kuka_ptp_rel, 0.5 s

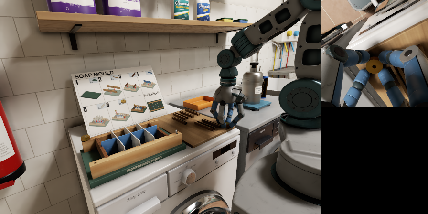R joints 66 -69 -8 138 0 50 -9, 370 -143 30, 0 0 -100, 98 20 0, 28, tips 0 -24 158, 23 0 158, 0 22 158, -25 0 158. Torso joints 520. Base. Camera 7 466 327, 76 -57 -30, -61 -79 -7

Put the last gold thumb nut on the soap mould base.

PTP_REL {A1 -0.63, A2 -1.35, A3 -3.33, A4 -2.25, A5 0.31, A6 5.55, A7 -3.98}
GRIP(6.9)
SET_thumb({thumb_x 0.0, thumb_y 10.4, thumb_z -4.9})
SET_index({index_x -12.1, index_y 0.0, index_z -7.1})
SET_middle({middle_x 0.0, middle_y -12.4, middle_z -7.0})
SET_ring({ring_x 11.6, ring_y 0.0, ring_z -6.7})
